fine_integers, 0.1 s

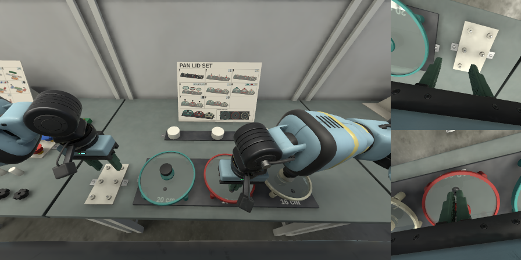R 337 -119 81, 0 0 -100, 2 100 0, 5. L 381 270 126, 0 0 -100, 2 100 0, 52. Base. Head 0 46. Camera 181 0 495, 69 0 -72, 0 -100 0
33660,-11934,8109,245,31376,-70,479,38119,27008,12627,-252,-31388,8,5205,0,0,0,-14,8020

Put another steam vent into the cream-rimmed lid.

34258,-13236,11009,655,31370,-70,2779,38055,27023,12646,-251,-31396,12,5205,-17,-4,-1,-11,8014
